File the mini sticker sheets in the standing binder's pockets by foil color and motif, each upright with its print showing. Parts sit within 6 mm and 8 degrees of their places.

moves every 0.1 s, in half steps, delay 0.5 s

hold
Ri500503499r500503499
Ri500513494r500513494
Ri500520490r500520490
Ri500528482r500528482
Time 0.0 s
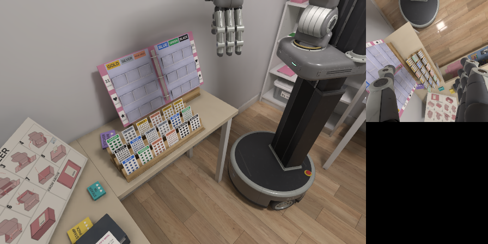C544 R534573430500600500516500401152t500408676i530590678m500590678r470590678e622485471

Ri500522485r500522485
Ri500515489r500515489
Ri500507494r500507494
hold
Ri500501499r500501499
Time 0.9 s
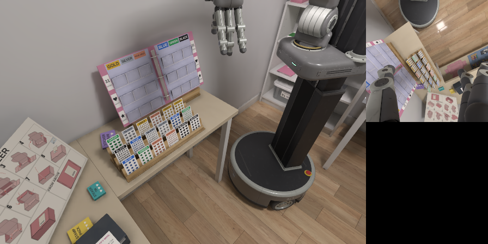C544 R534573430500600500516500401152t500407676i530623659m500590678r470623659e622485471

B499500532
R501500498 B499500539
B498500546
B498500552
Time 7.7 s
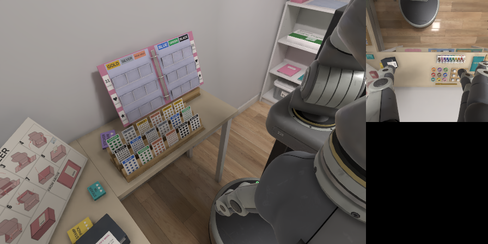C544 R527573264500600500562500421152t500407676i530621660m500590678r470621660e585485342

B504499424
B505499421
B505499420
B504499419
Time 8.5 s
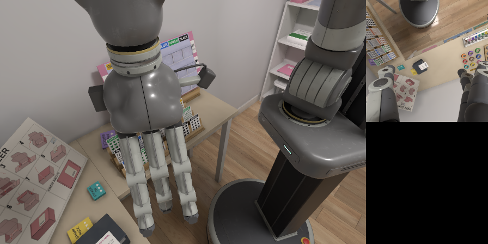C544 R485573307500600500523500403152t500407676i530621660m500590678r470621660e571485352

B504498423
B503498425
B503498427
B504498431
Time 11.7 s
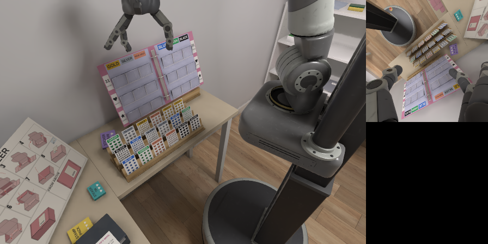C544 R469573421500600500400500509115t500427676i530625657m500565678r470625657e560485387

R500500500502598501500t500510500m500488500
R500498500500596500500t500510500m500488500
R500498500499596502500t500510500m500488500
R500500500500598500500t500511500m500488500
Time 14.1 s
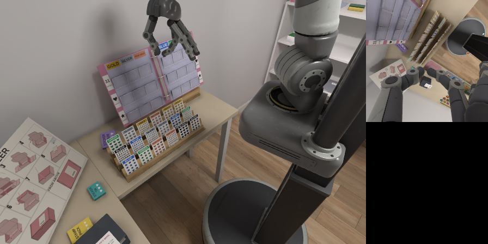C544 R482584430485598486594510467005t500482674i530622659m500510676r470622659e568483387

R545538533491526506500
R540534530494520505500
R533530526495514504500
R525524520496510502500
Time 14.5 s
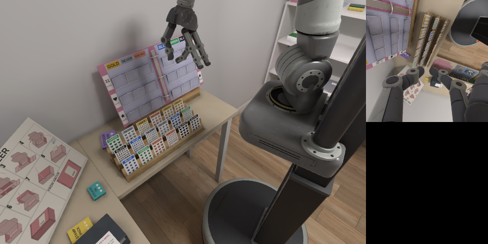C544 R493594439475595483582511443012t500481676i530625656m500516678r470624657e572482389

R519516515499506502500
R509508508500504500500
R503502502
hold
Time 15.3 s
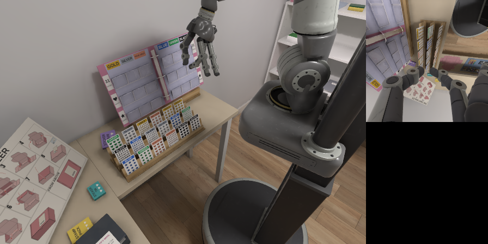C544 R505605449465592482566510426012t500481676i530625657m500516678r470624657e569483392

R500540500e498540499
R500548500e493542500
R500548500e494542501
R500546500e497542501
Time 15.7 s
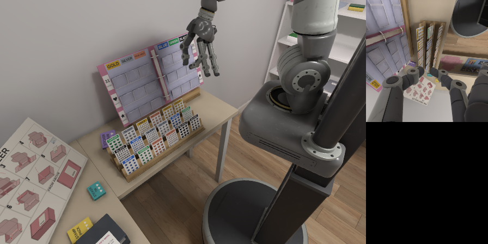C544 R505606449466592482566510426012t500481676i530625657m500516678r470624657e569483392

R500540500e500542500
R500538500e503540499
R500540500e503540499
R500540500e500540500
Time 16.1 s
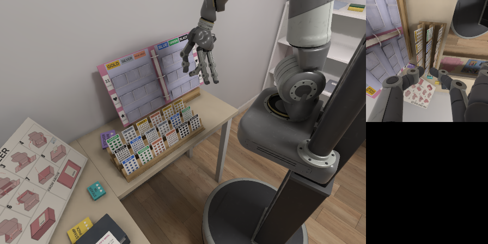C544 R505615449466592482566510426012t500481676i530625657m500516678r470624657e568491392

R500538500e501540498
R500540500e501540498
R500538500e506540499
R500526500e514536497
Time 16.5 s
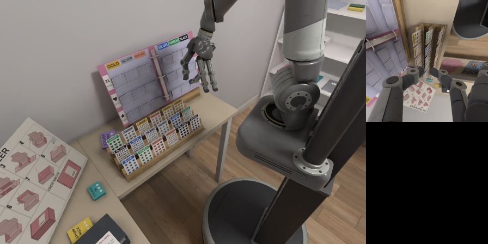C544 R505625449466592482566510426012t500481676i530625657m500516678r470624657e567500392

hold
hold
hold
hold
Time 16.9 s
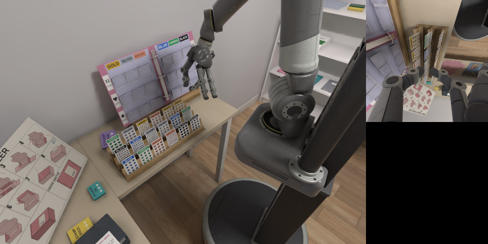C544 R505634449466592482566510426012t500481676i530625657m500516678r470624657e567509392

R502502501
R500502500
R490512510498500499500
R476524525497500498500
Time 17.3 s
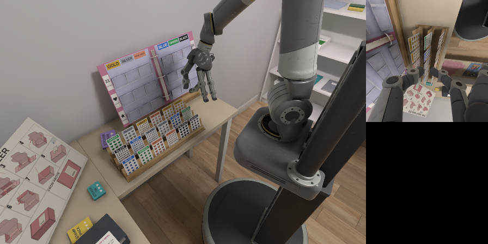C544 R505635449466592482566510426012t500481676i530625657m500516678r470624657e569514392

R460538540496500495500e408530534
R450550551495500494500e395544549
R447560556492500494500e393554557
R448564554493500495500
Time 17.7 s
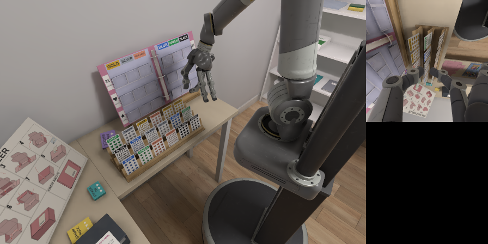C544 R505636449466592482566510426012t500481676i530625657m500516678r470624657e569514392

R463562540495500497500
R481554521
R494536508
R501518503
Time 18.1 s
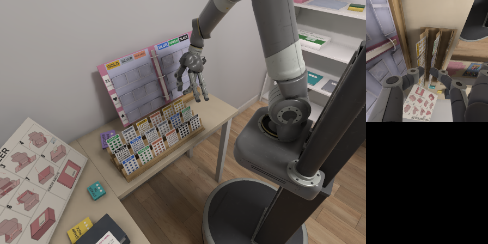C544 R496645458470593478567504426012t500481676i530625657m500516678r470624657e550520399

R500508500
hold
hold
hold
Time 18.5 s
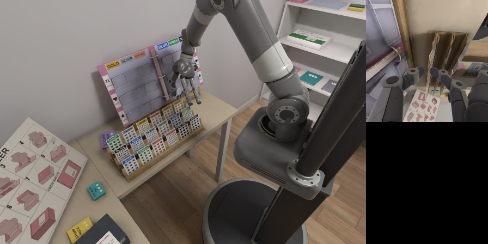C544 R489658465472593474567499426012t500481676i530625657m500516678r470624657e533532410

R505514496501500498500
R510530490
R509538487
R510534490
R506520495
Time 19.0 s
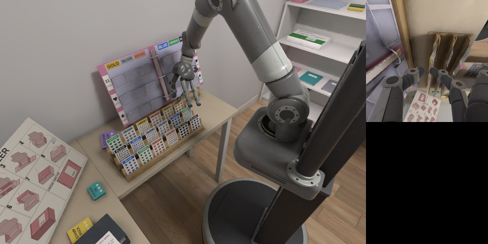C544 R489660466472593475567500426012t500481676i530625657m500516678r470624657e532533411

hold
R501500498
Rt500504500m500496500
Rt500505500m500495500
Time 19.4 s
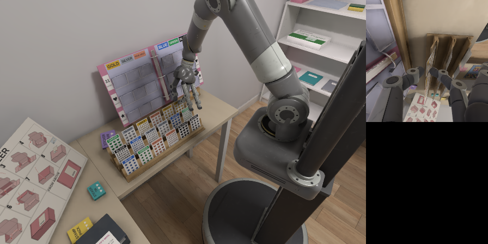C544 R491665464472593475567500426012t500481676i530625657m500516678r470624657e531534411

Rt500505500m500495500
Rt500505500m500494500
Rt500505500m500494500
Rt500503500m500498500
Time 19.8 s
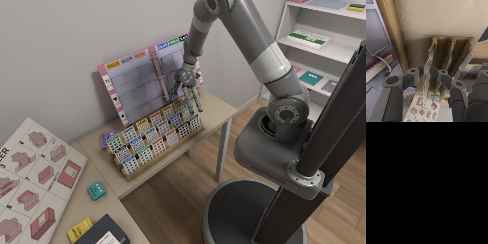C544 R491667463472593475567500426012t500481676i530625657m500516678r470624657e530535412

Rt500503498i500498501m500495497r500499501
Rt500503498i500495505m500494497r500495504
R500498500t500505498i500493506m500492497r500493506
R499484502i500495504r500493506
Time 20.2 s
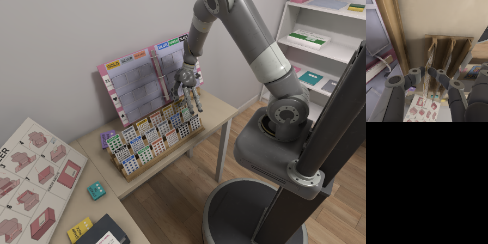C544 R491667463472593475567500426002t500486676i530625657m500511678r470624657e530535412

R498468503i500495504r500493506
R498456503i500495504r500495503
R499448502502500501500
R497430501503500502500i500498501r500499501
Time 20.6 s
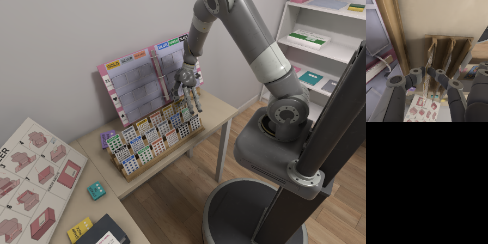C544 R491667463473593475567500426000t500488676i530621660m500510678r470623659e530535412

R494412498504500505500r500494504
R478408492504500505500
R459416486505498503500i500497502r500498501
R434434479503498502500i500495503r500499500
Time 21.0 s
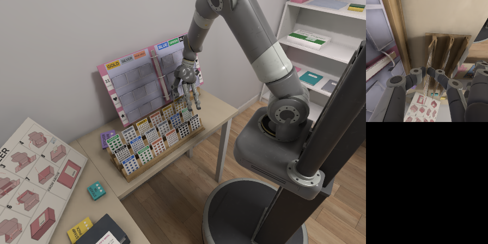C544 R491661463472593475567500426000t500489676i530615665m500509678r470614666e533532410

R419450473502498501500r500498501
R410460472502498501500i500496502
R408462471502498504500i500497502
R411462470502498504500
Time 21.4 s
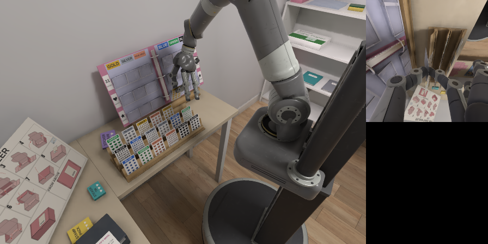C544 R489644463469593478566504425000t500489676i530613666m500509678r470609669e542524403

R411462470502498504500
R408464471502498504500
R409466473503498502500
R410478479503498502500
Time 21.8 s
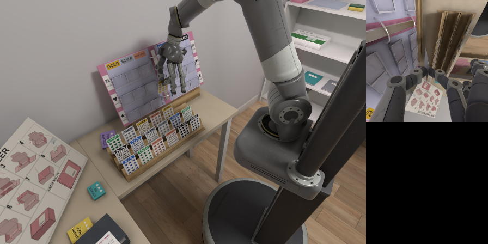C544 R472631458469593480568507427000t500489676i530608670m500509678r470607670e542523397

R414498487502498504500
R438522501
R465534512
R485528514501500503500
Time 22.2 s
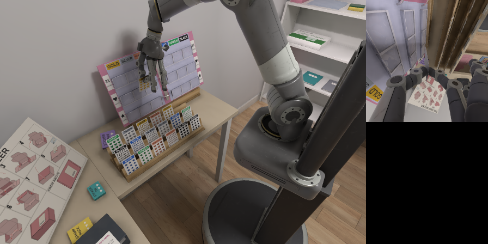C544 R452623452468593481569509428000t500489676i530606671m500509678r470606671e536526394

R495516511
R499506504
hold
hold
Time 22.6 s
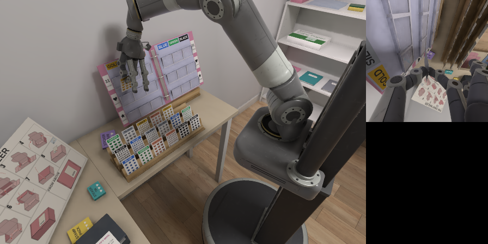C544 R435622449468593482570511429000t500489676i530606671m500509678r470606671e526533394

R500500500
hold
hold
R497506501
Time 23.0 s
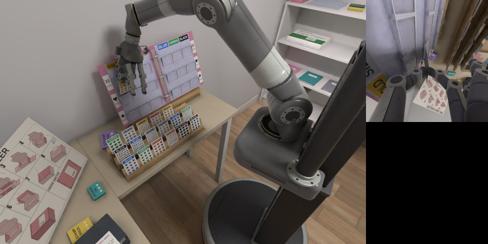C544 R432626451467593482569511429000t500489676i530606671m500509678r470606671e523536396

R496512502498498499500
R496514502
R498512503
R501512503
R499512502502502501500
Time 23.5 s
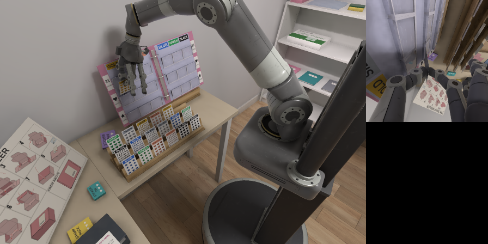C544 R432626451466593482569512429000t500489676i530606671m500509678r470606671e523536396

R502512497510500510500
R506510495521500519500
R504508498526500523500
R498504503527500524500
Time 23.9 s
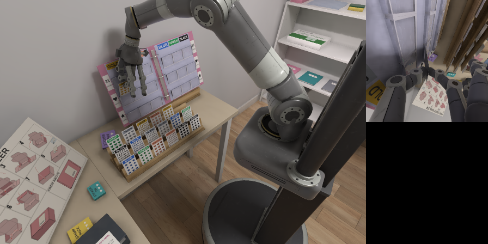C544 R432629451467593481570511430000t500489676i530606671m500509678r470606671e521537397

R495506507524500521500
R497506505517500517500
R499504504512502511500
R499502502508502506500
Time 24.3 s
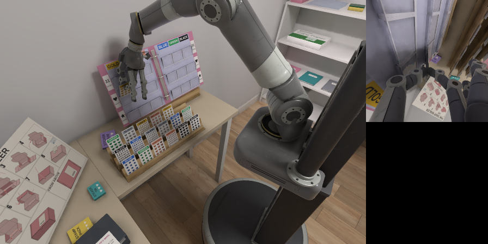C544 R432632451458590491568525431000t500489676i530606671m500509678r470606671e525534394

R500502500505500503500
hold
hold
hold
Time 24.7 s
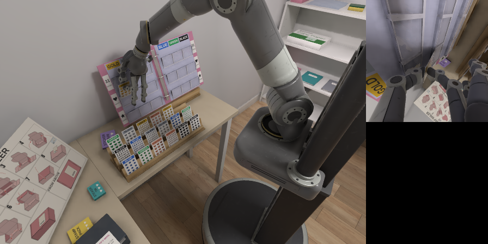C544 R431633452446584505563545437000t500488676i530606671m500509678r470606671e532528390

Rt500504499m500495498
R500500500t500501499m500498499
Rt500499500m500501500
R499500497t500498500m500502500
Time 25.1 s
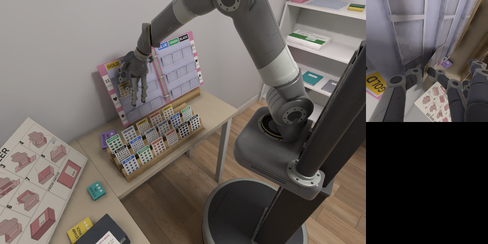C544 R431633453444583507562548438000t500488676i530606671m500509678r470606671e533527390

Rt500497500m500503500
Rt500496500m500504500
Rt500494499i500509494m500506500r500509494
Rt500497499i500514490r500514491
Ri500515489r500515489
Ri500511492m500501500r500510492
Ri500507495r500506495
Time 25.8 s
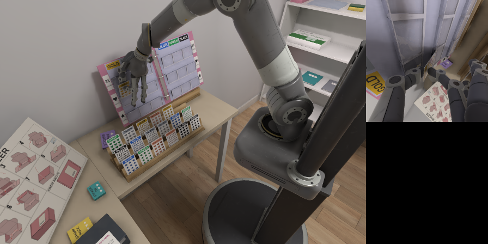C544 R431633452444583507562548438004t500485677i530606671m500512679r470606671e533527390

Ri500503497r500504497
R503498499
hold
R501496498i500501499
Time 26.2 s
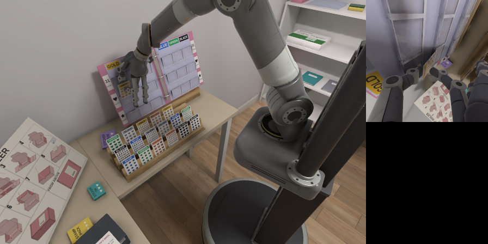C544 R431633452444582507562548438013t500481676i530619662m500517679r470619662e533527390

R501482498r500501499
R503464495497500498500
R520458478488502492500
R537468460480506486500r500502498
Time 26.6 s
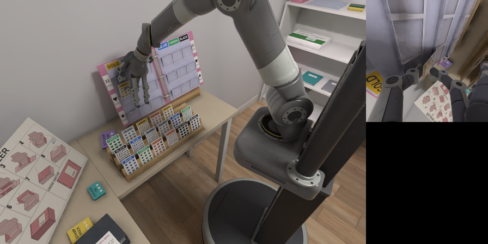C544 R431633452444582507562548438013t500481676i530624658m500517679r470624658e534527390

R544500447475506483500
R541536444473504479500
R534568448474502477500
R529588452477500477500
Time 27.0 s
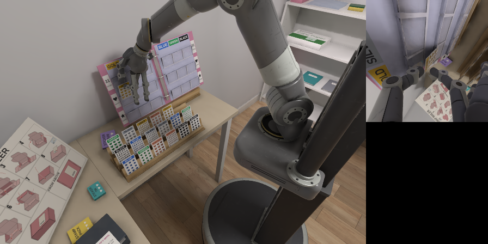C544 R432627451445583506563546437013t500481676i530624657m500517679r470623658e535526389

R525598457478500480500
R522596462479500481500
R516584470485500487500
R510566482491500492500
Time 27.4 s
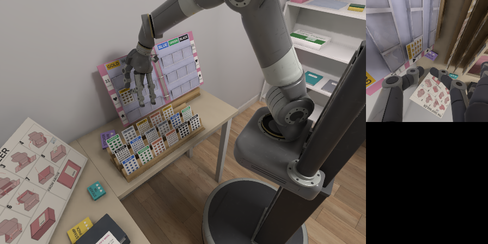C544 R441630439456590492565525428013t500481676i530624657m500517679r470623659e538524386

R506542492
R503522499
hold
hold
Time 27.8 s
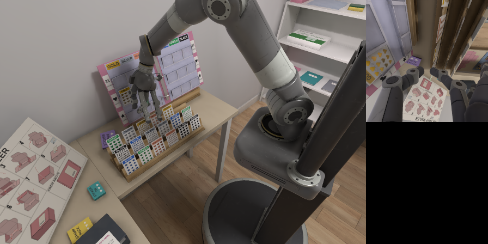C544 R446651430470593478566504425013t500481676i530624657m500517679r470623659e528531388

R500500500
hold
hold
hold
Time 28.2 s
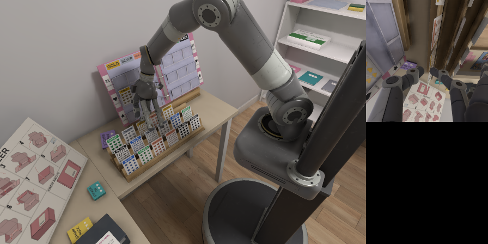C544 R447659428472593475566500425013t500481676i530624657m500517679r470623659e522535390

R506514495
R511530491497498501500
R512538489
R508534491500500500500
R506520495
R502506497
